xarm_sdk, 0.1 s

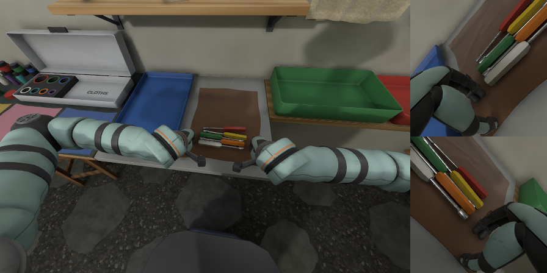R 442 -93 12, 0 -1 -100, 100 -1 0, 32, tips 12 17 104, 18 62 105, 4 62 105. L 446 115 13, 0 0 -100, -100 2 0, 33, tips 13 -17 104, 18 -62 106, 4 -62 106. Base. Head 9 41. Camera 212 13 455, 54 11 -83, 14 -99 -4
right.set_servo_cartesian([442.4, -92.9, 12.4, 179.8, 0.3, 89.7])
right.set_gripper_position(342)
right.move_thumb(12.4, 17.0, 104.1)
right.move_index(17.6, 62.0, 105.1)
right.move_middle(3.6, 62.1, 104.9)
left.set_servo_cartesian([445.7, 115.1, 13.3, -179.8, 0.0, -90.9])
left.set_gripper_position(349)
left.move_thumb(13.0, -16.5, 104.5)
left.move_index(18.0, -62.1, 105.9)
left.move_middle(3.7, -62.3, 105.5)
base.move(0.0, 0.0, 0.0)
head.move(8.5, 41.2)

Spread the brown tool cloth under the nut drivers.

right.set_servo_cartesian([442.4, -93.0, 10.2, 179.9, 0.3, 89.7])
right.set_gripper_position(347)
right.move_thumb(12.9, 16.6, 104.3)
right.move_index(17.6, 61.1, 105.1)
right.move_middle(3.6, 61.1, 104.9)
left.set_servo_cartesian([445.8, 115.2, 11.7, -179.8, 0.0, -90.9])
left.set_gripper_position(333)
left.move_thumb(12.9, -18.1, 104.5)
left.move_index(18.0, -60.6, 105.0)
left.move_middle(3.7, -60.9, 105.4)
base.move(-0.1, 0.0, 0.0)
head.move(8.4, 41.2)
